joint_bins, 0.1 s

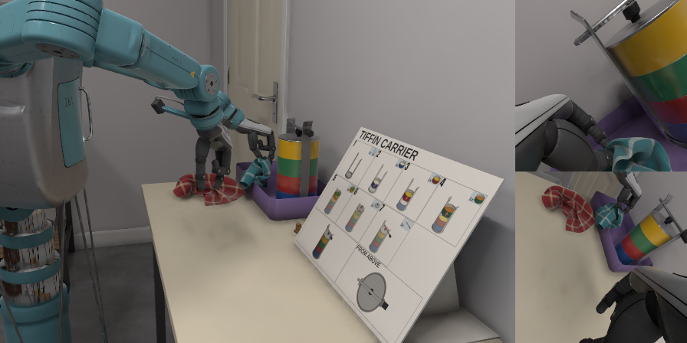R joints 114 55 -123 112 91 -44 2, 456 -222 937, -13 -17 -98, 60 77 -21, 24, tips 15 19 124, 15 74 125, 6 44 74. L joints 78 34 -92 90 23 -63 90, 626 163 886, 22 -6 -97, -96 -20 -21, 0, tips 14 -40 124, 20 -54 125, 6 -45 63. Torso joints 309. Base. Camera 436 -1185 1232, 12 96 -27, 99 -12 2

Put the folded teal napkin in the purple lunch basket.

128 128 128 128 128 128 128 65 128 128 128 128 128 128 128 128 128 126 122 128 112 128 138 124 0 128 128 128 128 128 128 128 128 128 128 128 128 128
